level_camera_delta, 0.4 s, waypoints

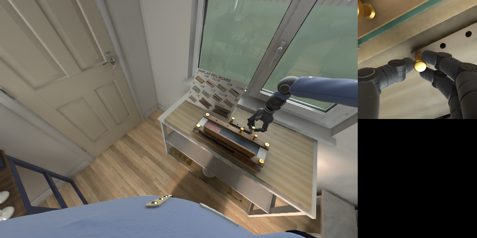R 541 704 508, 0 100 1, -39 -1 92, 9, tips 0 -16 176, 15 16 178, -15 15 178. Base. Camera 1515, 0 76 65, 100 1 0

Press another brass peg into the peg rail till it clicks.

R498471500500500500491t500514494i500487496m500488496
